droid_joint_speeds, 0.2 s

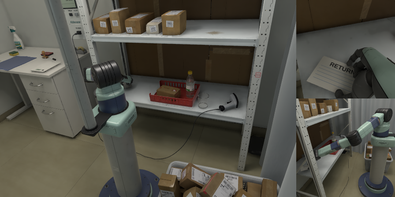R joints -54 110 -76 38 51 30 98, 727 358 519, 34 32 -88, 69 -73 0, 41, tips 16 9 117, 15 85 118, 6 45 63, -10 42 56, -22 41 51. Camera -749 -616 1396, 76 40 -52, 41 -91 -10

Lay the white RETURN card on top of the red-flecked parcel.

[-0.11, -0.14, 0.00, 0.25, 0.22, 0.02, -0.30, 0.74, 0.000, 0.000, 0.000, 0.000, 0.000, 0.000, 0.000, 0.000, 0.000, 0.002, 0.008, -0.004, -0.002, 0.006, 0.000]
